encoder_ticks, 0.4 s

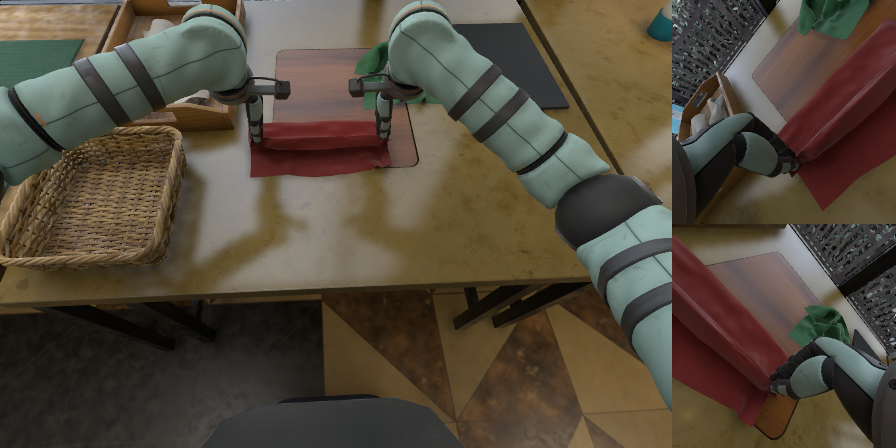R joints 71 32 -37 80 76 -110 80, 635 -116 45, -25 0 -97, 97 0 -25, 0, tips 12 32 105, 18 42 105, 3 40 105. L joints 84 42 -64 80 86 -92 84, 635 107 44, -24 0 -97, -97 0 24, 0, tips 12 -30 105, 14 -42 105, 3 -40 106. Torso joints 143. Base. Head -3 46. Camera 207 -4 483, 48 -4 -88, -5 -100 1
2853,2408,1627,2959,2916,792,2955,0,12,32,105,18,42,105,3,40,105,3009,2522,1325,2963,3028,1004,3009,0,12,-30,105,14,-42,105,3,-40,106,143,0,0,2048,2014,2570

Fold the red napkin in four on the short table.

2822,2414,1619,2996,2899,801,2970,0,14,50,99,17,32,102,4,36,102,2987,2531,1317,2997,3009,1012,3031,0,14,-48,99,16,-30,100,4,-35,103,143,0,0,2048,2015,2570
